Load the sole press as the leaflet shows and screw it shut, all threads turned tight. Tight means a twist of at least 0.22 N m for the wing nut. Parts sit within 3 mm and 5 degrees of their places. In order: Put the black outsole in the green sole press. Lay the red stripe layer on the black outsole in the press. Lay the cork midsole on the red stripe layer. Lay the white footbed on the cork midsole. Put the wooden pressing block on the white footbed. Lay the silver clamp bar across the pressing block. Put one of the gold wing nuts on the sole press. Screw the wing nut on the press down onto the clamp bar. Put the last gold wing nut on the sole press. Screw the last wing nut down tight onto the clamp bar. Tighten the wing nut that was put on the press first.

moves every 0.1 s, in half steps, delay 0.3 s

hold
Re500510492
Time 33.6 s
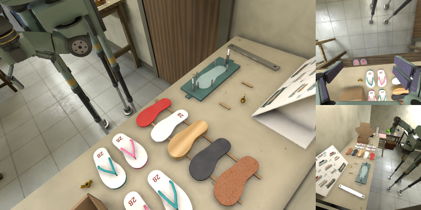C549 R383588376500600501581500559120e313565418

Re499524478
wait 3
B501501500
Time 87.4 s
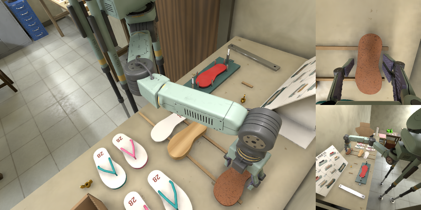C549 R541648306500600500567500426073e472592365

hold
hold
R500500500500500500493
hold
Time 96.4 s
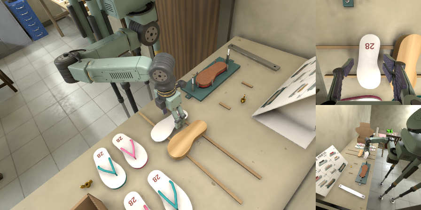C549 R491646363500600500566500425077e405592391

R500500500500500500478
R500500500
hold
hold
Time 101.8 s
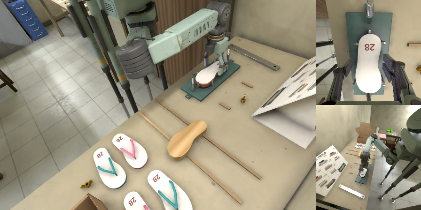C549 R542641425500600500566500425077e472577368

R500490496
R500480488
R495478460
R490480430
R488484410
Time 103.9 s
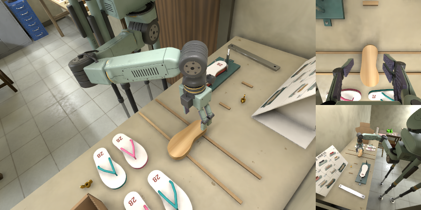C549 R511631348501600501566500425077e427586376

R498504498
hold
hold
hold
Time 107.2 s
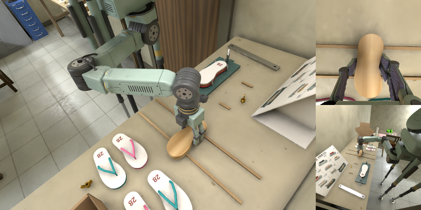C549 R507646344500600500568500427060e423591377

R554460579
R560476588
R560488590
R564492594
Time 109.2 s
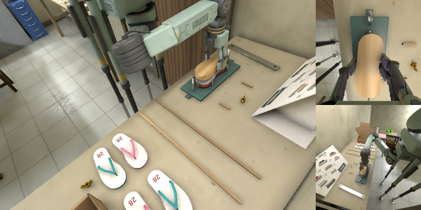C549 R542633425500600500567500426060e470573369

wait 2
R502502500
R502506500500498500500
R502514500500496500500
R500520502
R500520502
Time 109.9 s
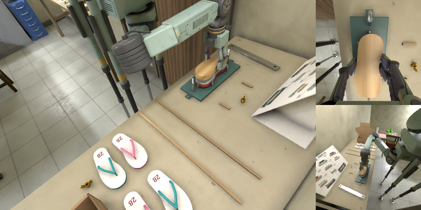C549 R542634425500600500567500426060e470573369

R500514500
R500506500
R500502500500500500517
hold
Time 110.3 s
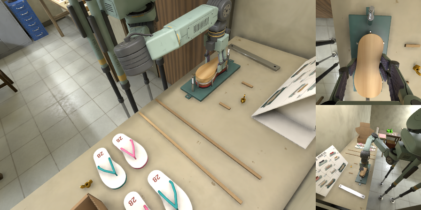C549 R543638425500600500568500427060e471574369

hold
hold
hold
hold
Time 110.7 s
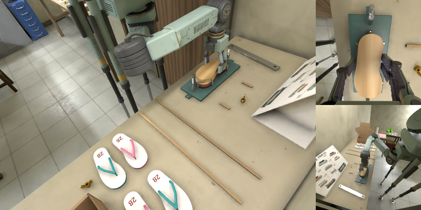C549 R542638425500600500568500427071e471575369

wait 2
R500486500
R502470502500500500473
R514452512500498500500
R527442523500492500500
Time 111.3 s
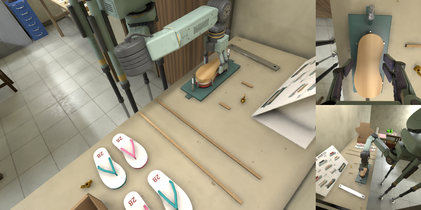C549 R542638425500600500568500427077e471575369

R539450533500476500500
R545468541500458500500
R555484549500444502500
R563494554498436500500
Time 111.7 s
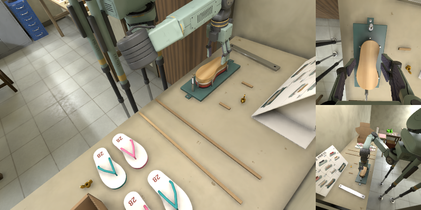C549 R546627428500600500572500430063e475570370

R570502560500426500500
R572508562500426498500
R576514566500430498500
R576514566500438498500
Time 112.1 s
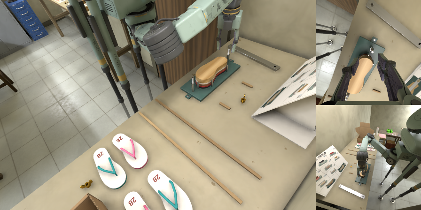C549 R559624439500600500595500467050e494570374

R568514560500446498500
R559514551500452498500
R549514541500456498500
R539514533500462498500
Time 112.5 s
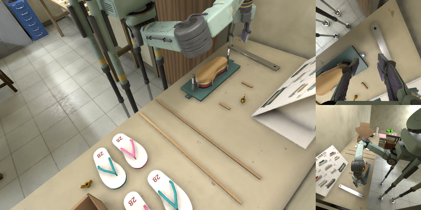C549 R575627453499600500598501518050e516575383

R529514523500470498500
R520512517500478498500
R512512510500486500500
R506512506502492500500
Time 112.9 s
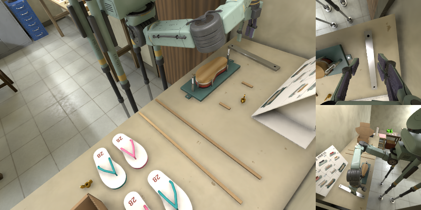C549 R585630462500600500588501547050e528578392

R502508502
hold
hold
hold
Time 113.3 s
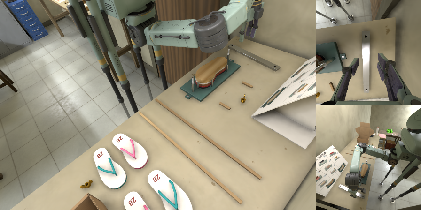C549 R588632464500600500583500556050e531581394

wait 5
R504504494
R508512484
R513524470
R521534457
R525542449
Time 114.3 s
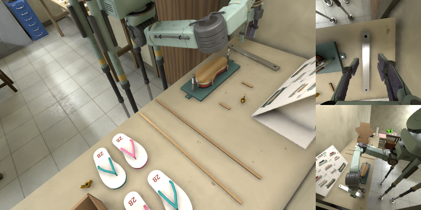C549 R588633463500600500583500556050e531581393

R525550447
R515548466
R506542486
R502530498
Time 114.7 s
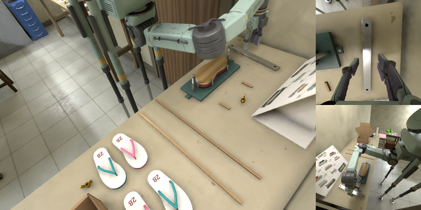C549 R592640455500600501583500556050e529585390

R500522500
hold
R500502500
hold
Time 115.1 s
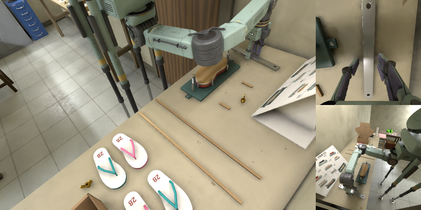C549 R594649450500600500583500556050e528590388

R500500500498500500468
hold
hold
hold
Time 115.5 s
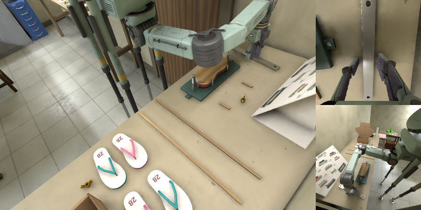C549 R594650450500600500583500556050e528591388

hold
hold
hold
hold
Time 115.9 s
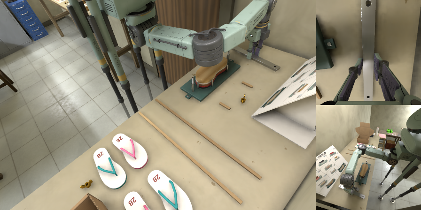C549 R594650450500600500583500556028e528590389

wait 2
R500486500
R498470498
R488440492
R476414485500504498500
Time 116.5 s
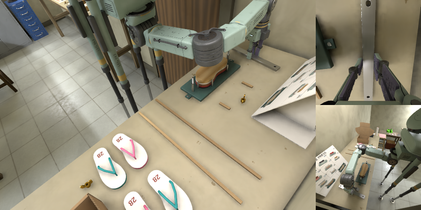C549 R594650450500600500583500556028e528590389

R465422479500520500500
R461444477500538500500
R455458473500552500500
R449460467500562500500
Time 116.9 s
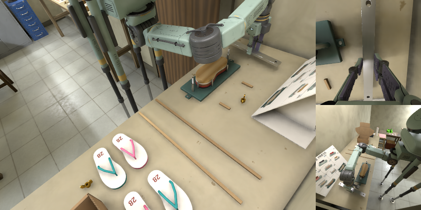C549 R591639449500600500584500555028e525585387

R441464463502570502500e439478468
R435468460502576500500e429476468
R427472454500574500500
R423474452500568502500
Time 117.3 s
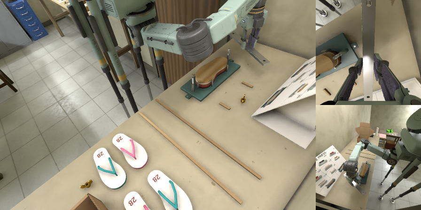C549 R581629443500600500598500520028e515577382

R435478460500560502500
R447484465500554502500
R459488475500544500500
R468492481500538500500
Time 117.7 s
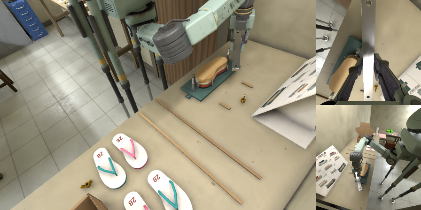C549 R566624433501600500594499466028e498572375

R476494485500530500500
R482498488500524502500
R488502492500514502500
R494504496500508500500
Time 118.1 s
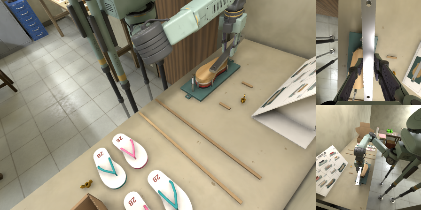C549 R557622427501600500576499435028e485568373

R498502498
hold
hold
hold
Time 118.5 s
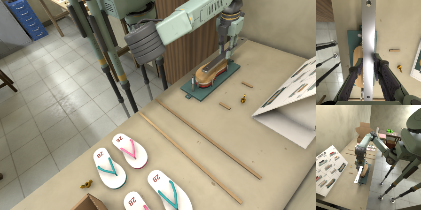C549 R554623425500600500567500425028e481567372

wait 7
R490496498
R478496495
R460496489
R448498483
R446500483
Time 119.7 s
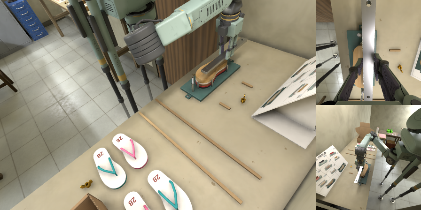C549 R553623425500600500566500425028e480568372

R450502485
R468504491
R486508496
R498510498
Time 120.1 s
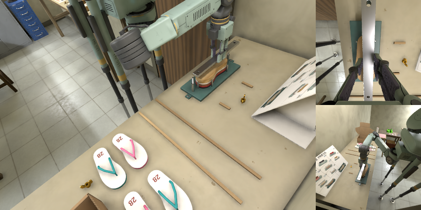C549 R543624422501600500566500425028e469570370

R500508500
R500502500
hold
R500496500
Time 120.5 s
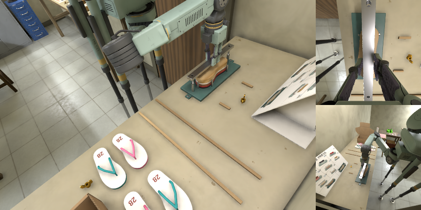C549 R539626421500600500566500425028e464572370

hold
R500498500
R500506500
R498516500
R498518502
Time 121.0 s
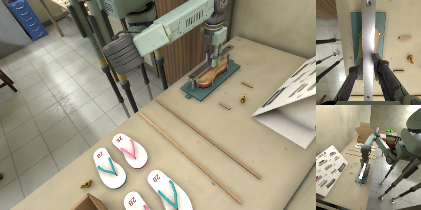C549 R539627421500600500566500425028e464572370

R500516500
R500508500
R500504500500500500516
hold
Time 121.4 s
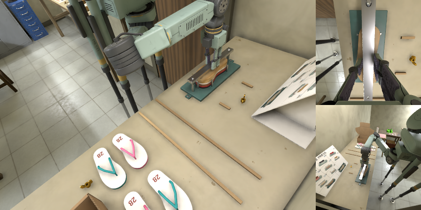C549 R539631421500600500566500425028e464573369

hold
hold
hold
hold
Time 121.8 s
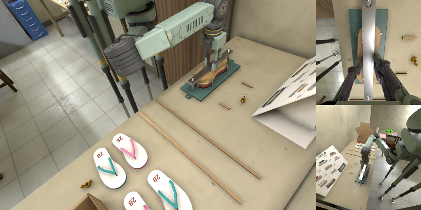C549 R539632421500600500566500425035e464574369

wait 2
R500488500
R496474498500500500494
R480460483
R461456465
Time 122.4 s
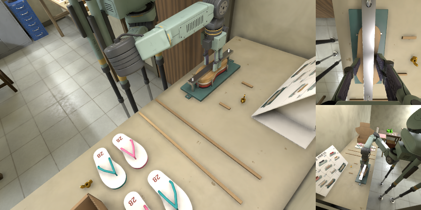C549 R539632421500600500566500425044e464574369

R443468445
R428484432500502500500
R422498428
R420504426e387524535
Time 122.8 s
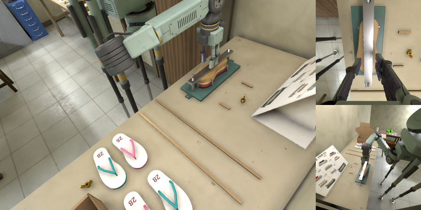C549 R533624416500600500566500425038e457573370

R420508426500502502500e387506549
R422508428498504502500e397496557
R422508426e406494562
R422508426498502502500e417506558
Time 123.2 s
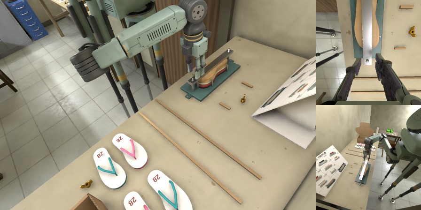C549 R516623400501600500566500424038e433579375

R422508426500502502500e428496562
R422508426500504500500e437500560
R420508426e449516549
R420508426498504502500e455504549
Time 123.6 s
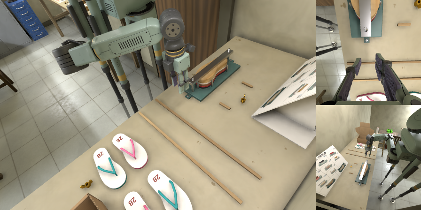C549 R499625384500600500564500423038e412580387

R424510428e467484547
R424508428498504502500e473496537
R422506428e477512527
R422508426
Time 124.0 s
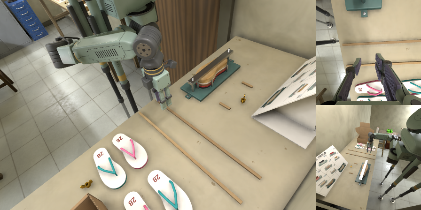C549 R481627368500600501562500421038e399581400

R424508428498504500500
R424508428
R424508428498504502500
R424510428
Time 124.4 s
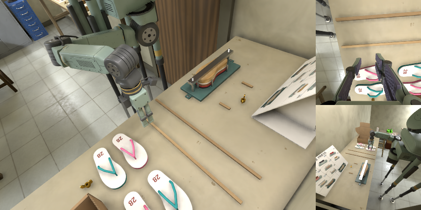C549 R464629352500600501560500420038e394583406

R422510426500502502500
R424508426
R426508426498502500500
R426508426
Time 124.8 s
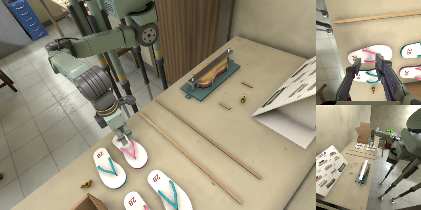C549 R447631336500600500558500419038e393586407

R426510428498502502500
R426512428498502502500
R434516432
R442518439498502502500
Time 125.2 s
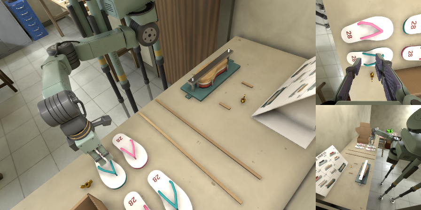C549 R430632320501600501557500418038e395587403

R463520459
R481518478
R496510488
hold
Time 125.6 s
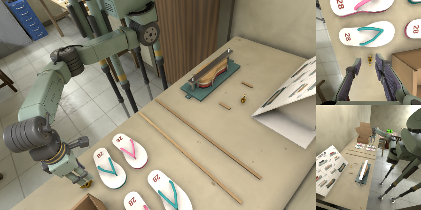C549 R415636307501600501556500417038e401589396

hold
R502500500
hold
R500500500
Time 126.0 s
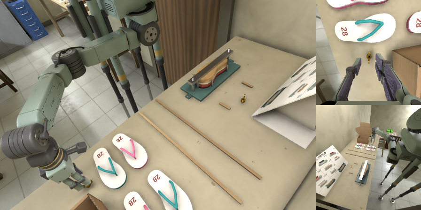C549 R414638305500600500556500417038e403590394

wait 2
R500512498500502500500
R498526494
R498544494500502500500
R498552496500502500500
